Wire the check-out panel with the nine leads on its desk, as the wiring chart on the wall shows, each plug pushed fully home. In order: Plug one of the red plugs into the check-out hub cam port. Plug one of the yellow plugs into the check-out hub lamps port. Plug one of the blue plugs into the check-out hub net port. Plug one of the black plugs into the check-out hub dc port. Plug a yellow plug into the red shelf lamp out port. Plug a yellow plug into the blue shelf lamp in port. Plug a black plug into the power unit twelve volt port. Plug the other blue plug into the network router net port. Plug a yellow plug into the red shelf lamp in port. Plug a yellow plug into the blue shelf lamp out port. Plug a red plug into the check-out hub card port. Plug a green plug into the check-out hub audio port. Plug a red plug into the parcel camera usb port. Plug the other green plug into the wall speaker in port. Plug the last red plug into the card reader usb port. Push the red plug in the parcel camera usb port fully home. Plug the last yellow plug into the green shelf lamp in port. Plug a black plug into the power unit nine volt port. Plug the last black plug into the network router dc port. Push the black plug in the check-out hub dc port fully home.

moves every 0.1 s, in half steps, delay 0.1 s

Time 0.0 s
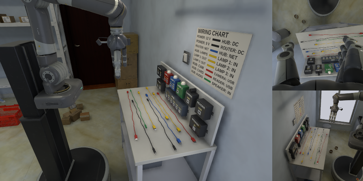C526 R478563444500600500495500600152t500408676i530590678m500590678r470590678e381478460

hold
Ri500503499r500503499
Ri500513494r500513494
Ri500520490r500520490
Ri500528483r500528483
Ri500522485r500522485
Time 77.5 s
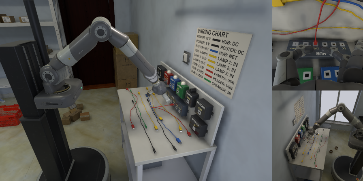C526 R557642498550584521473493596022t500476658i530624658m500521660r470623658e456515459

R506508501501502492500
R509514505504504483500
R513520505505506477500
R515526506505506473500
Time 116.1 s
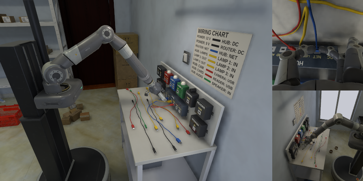C526 R559655523564576507486502599007t500482659i530606672m500513661r470606672e451527507

R506500499503502475500
R506500499505500475500
R508500501505500477500
R512500501502500486500
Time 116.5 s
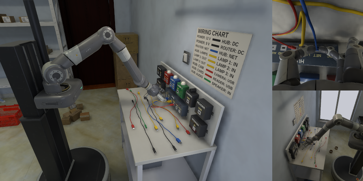C526 R559655523577563509487501599008t500482659i530606672m500513661r470606672e451529508

R516498502
R523498503
R525498503
R525498503
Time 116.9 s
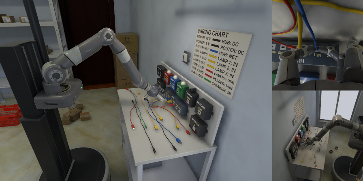C526 R560655523579560509488501599008t500482659i530606672m500513661r470606672e452531509

R523496503
R525498503
hold
hold
R529496503502500498500
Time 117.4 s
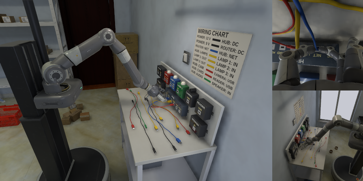C526 R561655523579561509488501599008t500482659i530606672m500513661r470606672e452532510

R531496504
hold
R531496504
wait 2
R516498502
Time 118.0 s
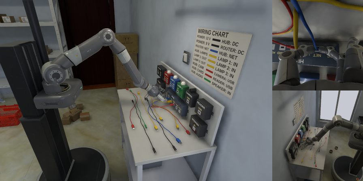C526 R561655523579560508489501599008t500481659i530606672m500513660r470606672e452532510

R504498500
R500498498
R498498496
hold
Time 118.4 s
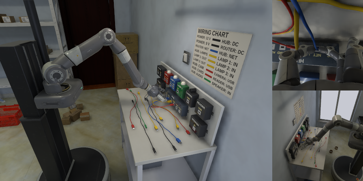C526 R561655523580560509488501599008t500481659i530606672m500513661r470606672e452531510

hold
R500500498i500503498m500474483
Rt500512492i500505496m500481488r500505496
Rt500502496i500514490m500496495r500513491
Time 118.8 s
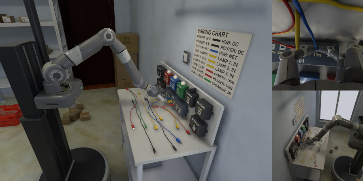C526 R560655523580560509488501599008t500482659i530606672m500513661r470606672e452531509

R498498498t500495499m500507499r500512491
R494490497t500494499m500509499r500518485
R487478495500500502500t500493500i500505496m500510500r500513489
R485476496499496508500t500494500i500505496m500505500r500510492
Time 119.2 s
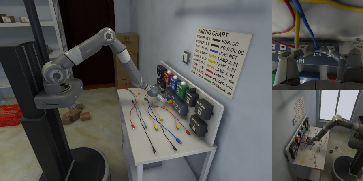C526 R560655523580560509488501599011t500481658i530615665m500515659r470613666e451530509

R486476498500494514500t500498500i500505496r500508493
R486474498501492522500t500501500i500505496r500504496
R485474496501488528500i500505495r500501499
R485472494502488530500t500501500m500499500
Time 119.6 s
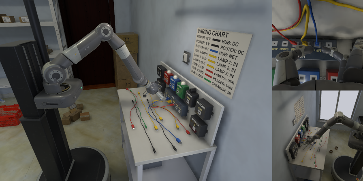C526 R556649522573567512484500599024t500475658i530621660m500522660r470625657e450522503

R487472494501488528500
R488476497501488524500
R492482497500492520500
R496488498500494516500
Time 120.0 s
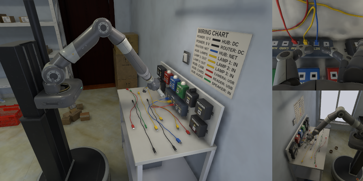C526 R553644521557580518476495597022t500476658i530624657m500521660r470625657e451515488

R496492500501496510500
R498496500501498506500
hold
hold
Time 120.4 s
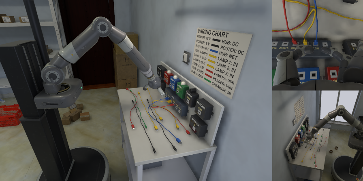C526 R552642521550584520473493596022t500476658i530625657m500521660r470625657e452514483

R498500500
hold
hold
R492500501500494502500t500499500m500501500
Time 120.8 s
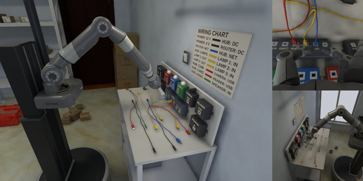C526 R552642521549585520473493596022t500476658i530625657m500521660r470625657e452514483

R482500502500490504500
R470500500503484506500
R458500503503476506500
R454500506501470506500
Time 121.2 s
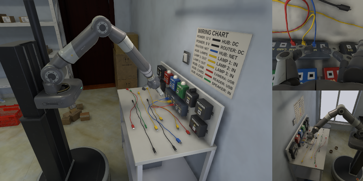C526 R548642522546586524466492594023t500475658i530625657m500522660r470625657e452513477

R455500510501466506500
R462500515498464504500
R472500518498464502500
R474502519496464500500
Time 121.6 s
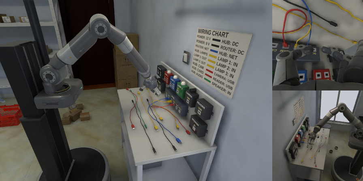C526 R538642524536587533445491583024t500475658i530625657m500522660r470625657e454512464

R478500519496466498500e509512475
R476500519498466498500e509512475
R474500519500464498500
R472502516502466498500
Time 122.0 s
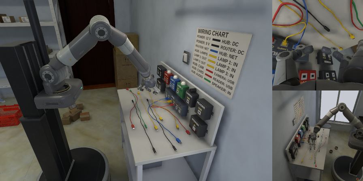C526 R532642528527588539424495565024t500475658i530625657m500522660r470625657e455514458

R469504514504468498500
R475518511504476498500
R485532506504486500500
R493532505502492500500
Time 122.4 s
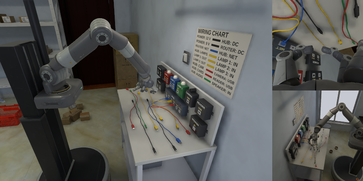C526 R526644532520587545411496546024t500475658i530625657m500522660r470625657e458518450

R498524500
R498514500
R500508500
hold
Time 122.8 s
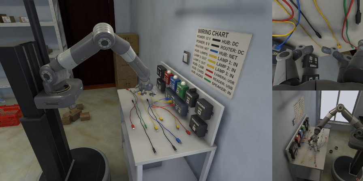C526 R525649532518587547410496543024t500475658i530625657m500522660r470625657e461523449

hold
hold
R500514500
R500530500
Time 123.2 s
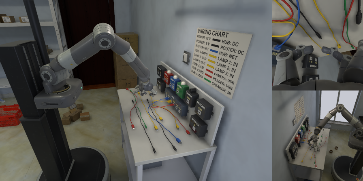C526 R525650532518587547410496543024t500475658i530625657m500522660r470625657e461523449

R500544498
R500550498500502500500
R500546498
R500536500
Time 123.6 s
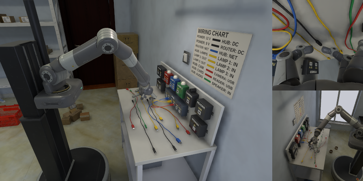C526 R525660532518587547410495543024t500475658i530625657m500522660r470625657e464529450

R500528500
R498522500
R500514498i500499502
R498512498i500498502
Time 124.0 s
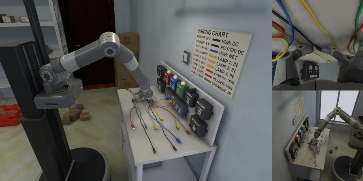C526 R525665532518587547410495544023t500476657i530626655m500522660r470625657e467533450

R498512498
Ri500497503
Rt500499502i500496504
hold
Rt500503502m500496500
Rt500504501i500497502m500495500
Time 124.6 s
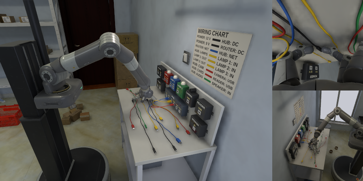C526 R526665532517587547410495543023t500476657i530627655m500522660r470625657e467534450

Ri500498502
Rt500503501m500495500
Rt500503501m500495500
Rm500495500
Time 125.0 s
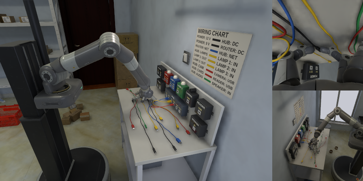C526 R526665532518587547410495544015t500479657i530628654m500517660r470625657e467533450

Rt500503501m500495500
Rt500503501m500495500
Rt500504501m500495500
Rt500501500i500497503m500496498
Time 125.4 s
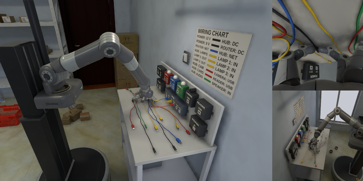C526 R526665532518587547410495544007t500481657i530628654m500512660r470625657e467533450

Rt500503499i500495505m500494497r500497503
R494504501t500504499i500493506m500493496r500495504
R494492501t500505499i500492507m500492496r500495504
R498478500t500505498i500493506r500496503
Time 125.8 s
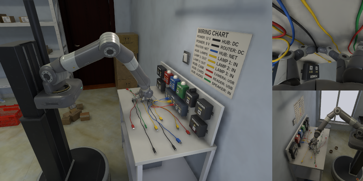C526 R525665532517587547410495544005t500482657i530626656m500510660r470622659e467533450

R502466500t500506497i500493506m500491495r500494505
R500456500t500507497i500492506m500490495r500493505
R498452500t500507496i500492506m500489494r500492505
R500458502t500508496i500492506m500488494r500493505
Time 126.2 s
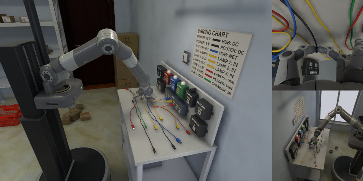C526 R525658532518587547410495544004t500482658i530617663m500510660r470615665e464528449

R500472500i500492505m500488493r500492505
R500486500i500492505r500492505
Ri500492505r500492505
Ri500492505r500492504
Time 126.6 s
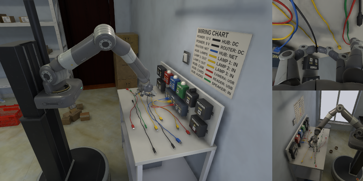C526 R525652532518587546410496544004t500482658i530607670m500509660r470606671e462524449

hold
hold
R502496500502504500500i500499500r500496502
R506490499506510497500
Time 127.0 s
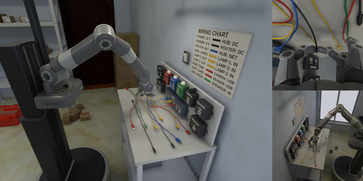C526 R525652532518587547410495544004t500482658i530600675m500509660r470598675e462524449

R510482499509516495500
R512476501511520495500i500497501
R514476500509526495500t500509495m500487492
R518480500507532493500t500510494i500496501m500485490
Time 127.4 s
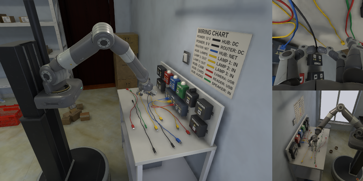C526 R527649532525584549414495551004t500482658i530599675m500509660r470595676e460522447

R516488502503536496500t500512493m500482489
R518496500500536498500t500513492m500480487
R518498500498536496500t500515491m500478485
R520498500496536497500m500477484
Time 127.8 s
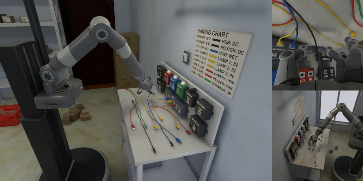C526 R531645532540581543432495573004t500482659i530594676m500509660r470595677e456515459

R518498502494536499500t500517490i500501500m500476484r500501499
R518500502494536499500t500517489m500476483e463488613
R520506502494536503500
R522514499497536506500
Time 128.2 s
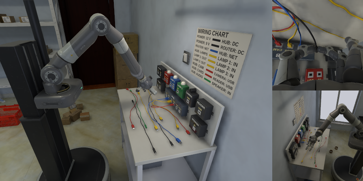C526 R536645532551581529453497588004t500483659i530595676m500509661r470595676e450510480

R523524503497532512500
R524532501498528516500
R535530506499520512500i500499501r500499501
R543524509499510506500
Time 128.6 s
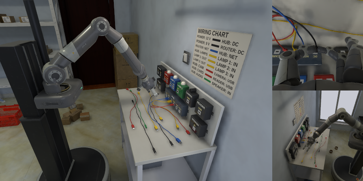C526 R541650531549586516477495597004t500483659i530596676m500509661r470596676e446516501

R537518508t500516489m500477484
R527512505t500513492i500497501m500482489r500497501
R514506502t500510494m500486492r500497501
R508502501t500509495m500488493r500498500
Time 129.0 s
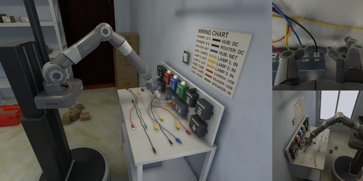C526 R549655533547587514481495598004t500482659i530594677m500509661r470594677e449524507

Ri500501500r500501500
Ri500502499r500502499
hold
hold
R508496503502502498500
